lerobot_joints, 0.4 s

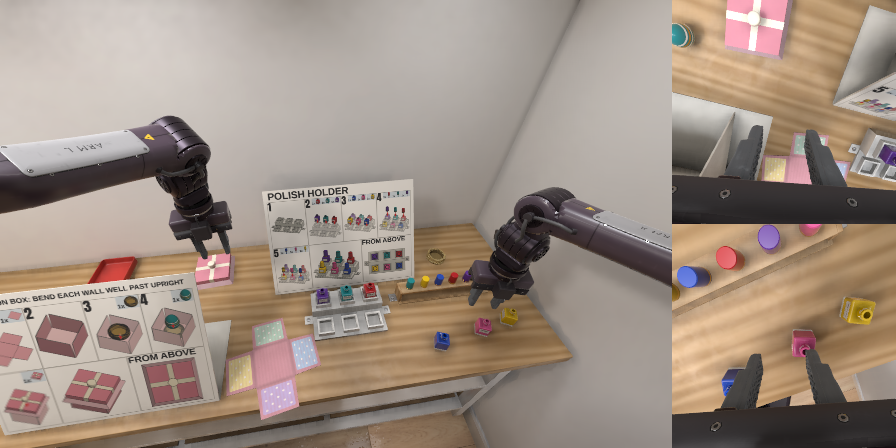R joints 76 72 -89 92 -78 -5 127, 448 -418 109, 0 0 -100, -30 -95 0, 41. L joints 110 22 -127 67 -69 28 144, 610 205 214, 0 0 -100, 17 -99 0, 40. Torso joints 781. Base. Camera 139 -13 698, 73 -11 -68, -14 -99 0
{"right_j1.pos": 76.1, "right_j2.pos": 72.0, "right_j3.pos": -88.8, "right_j4.pos": 92.4, "right_j5.pos": -78.0, "right_j6.pos": -4.7, "right_j7.pos": 127.5, "right_grip.pos": 38, "left_j1.pos": 110.2, "left_j2.pos": 21.6, "left_j3.pos": -127.2, "left_j4.pos": 66.8, "left_j5.pos": -69.5, "left_j6.pos": 28.4, "left_j7.pos": 144.2, "left_grip.pos": 36, "t1.pos": 780.8, "forward.pos": 0.0, "left.pos": 0.0, "turn_left.pos": 0.0}

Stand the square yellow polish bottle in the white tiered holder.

{"right_j1.pos": 72.4, "right_j2.pos": 74.8, "right_j3.pos": -88.6, "right_j4.pos": 78.9, "right_j5.pos": -73.4, "right_j6.pos": -1.6, "right_j7.pos": 121.0, "right_grip.pos": 51, "left_j1.pos": 110.1, "left_j2.pos": 21.6, "left_j3.pos": -127.3, "left_j4.pos": 66.7, "left_j5.pos": -69.4, "left_j6.pos": 28.4, "left_j7.pos": 144.1, "left_grip.pos": 36, "t1.pos": 780.7, "forward.pos": 0.2, "left.pos": 0.1, "turn_left.pos": 0.0}
